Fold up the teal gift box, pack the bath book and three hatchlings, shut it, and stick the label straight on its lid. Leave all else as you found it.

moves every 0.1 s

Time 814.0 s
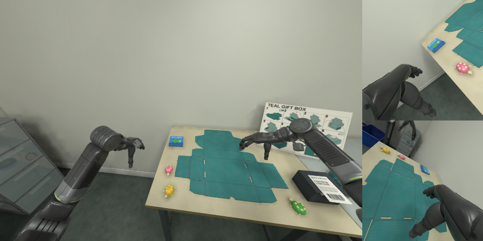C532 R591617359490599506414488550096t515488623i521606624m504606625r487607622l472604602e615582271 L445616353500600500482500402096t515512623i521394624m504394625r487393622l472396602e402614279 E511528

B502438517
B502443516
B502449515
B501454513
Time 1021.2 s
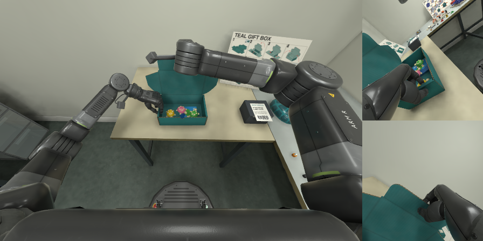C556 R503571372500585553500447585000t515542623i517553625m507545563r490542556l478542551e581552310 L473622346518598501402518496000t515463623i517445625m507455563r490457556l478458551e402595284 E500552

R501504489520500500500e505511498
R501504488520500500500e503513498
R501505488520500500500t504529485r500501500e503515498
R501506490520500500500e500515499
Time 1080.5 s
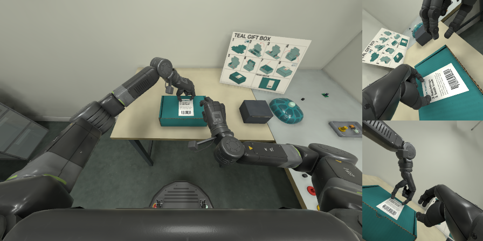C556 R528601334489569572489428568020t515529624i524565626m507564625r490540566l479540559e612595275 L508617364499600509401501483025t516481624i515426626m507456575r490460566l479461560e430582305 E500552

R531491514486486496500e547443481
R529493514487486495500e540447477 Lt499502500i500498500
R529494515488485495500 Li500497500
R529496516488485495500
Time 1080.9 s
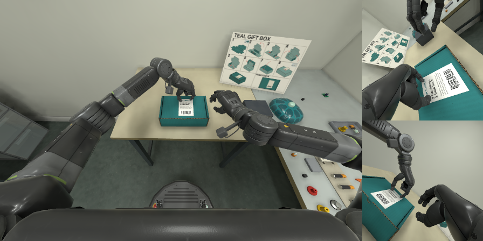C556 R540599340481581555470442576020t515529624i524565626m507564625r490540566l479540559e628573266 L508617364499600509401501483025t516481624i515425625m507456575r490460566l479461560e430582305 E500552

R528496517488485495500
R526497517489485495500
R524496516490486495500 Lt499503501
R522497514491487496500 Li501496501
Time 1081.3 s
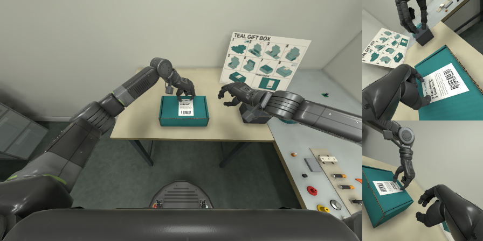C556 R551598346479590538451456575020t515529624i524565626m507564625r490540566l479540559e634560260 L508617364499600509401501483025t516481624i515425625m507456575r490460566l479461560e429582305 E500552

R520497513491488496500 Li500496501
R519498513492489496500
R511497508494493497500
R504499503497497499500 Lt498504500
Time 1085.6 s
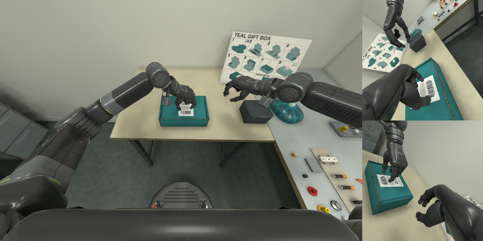C556 R557598349478594526440466572020t515529624i524565626m507564625r490540566l479540559e633554261 L506611345499600509402500482027t515482624i515424625m506456574r490460566l478461559e418584301 E500552

L467477501500494497500
L454486502499493496500e462495484
L447492502499492495500
L447492503499491495500
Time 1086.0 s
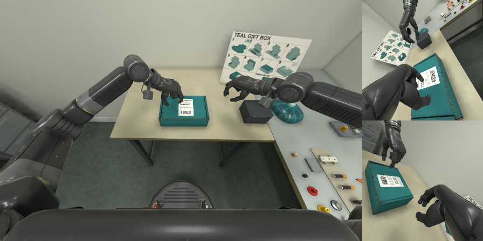C556 R557598349478594526440466572020t515529624i524565626m507564625r490540566l479540559e634554261 L490604346504600508404506473027t515482624i515424625m506456574r490460566l478461559e404581295 E500552

L448493502499491495500
L448493502499491495500
L447493503499491495500
R499499499 L448492503499491495500
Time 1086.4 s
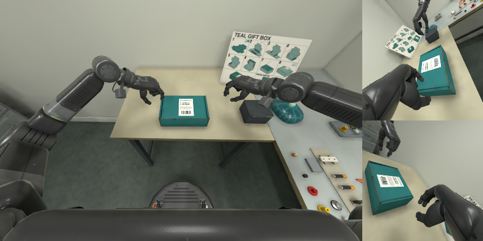C556 R557598349478594526440466572020t515529624i524565626m507564625r490540566l479540559e634554261 L469601347510599508409512461027t515482624i515424625m506456574r490460566l478461559e390580283 E500552

L447492503499491495500
L450493502500492496500
L468495501500495497500
hold
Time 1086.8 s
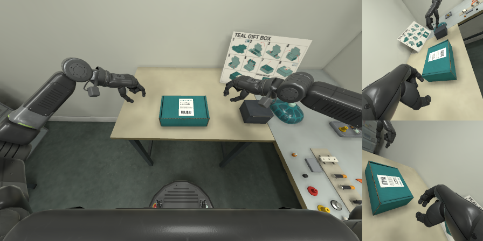C556 R557598349478594526440466572020t515529624i524565626m507564625r490540566l479540559e634554261 L451599348515598509415518451027t515482624i515424625m506456574r490460566l478461559e381578273 E500552

hold
hold
hold
hold
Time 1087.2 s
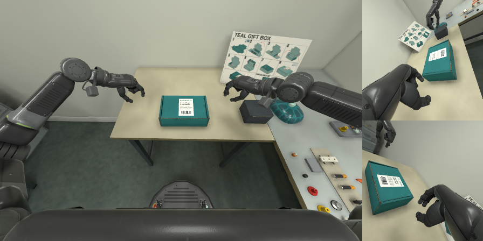C556 R557598349478594526440466572020t515529624i524565626m507564625r490540566l479540559e634554261 L451599348515598509415518451027t515482624i515424625m506456574r490460566l478461559e381578273 E500552

L500499498
hold
hold
hold
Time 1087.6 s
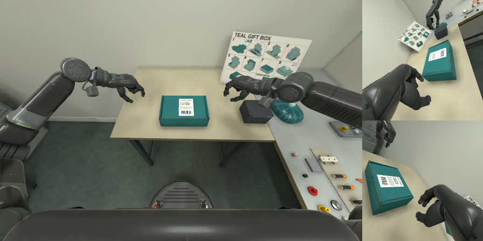C556 R557598349478594526440466572020t515529624i524565626m507564625r490540566l479540559e634554261 L451599348515598509415518451027t515482624i515424625m506456574r490460566l478461559e381578273 E500552

hold
hold
hold
hold
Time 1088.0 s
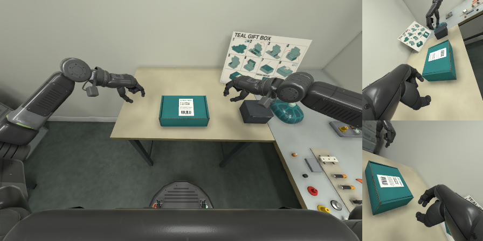C556 R557598349478594526440466572020t515529624i524565626m507564625r490540566l479540559e634554261 L451599348515598509415517451027t515482624i515424625m506456574r490460566l478461559e381578273 E500552

hold
hold
hold
hold
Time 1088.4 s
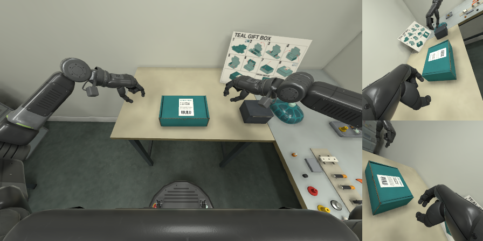C556 R557598349478594526440466572020t515529624i524565626m507564625r490540566l479540559e634554261 L451599348515598509415517451027t515482624i515424625m506456574r490460566l478461559e381578273 E500552

done
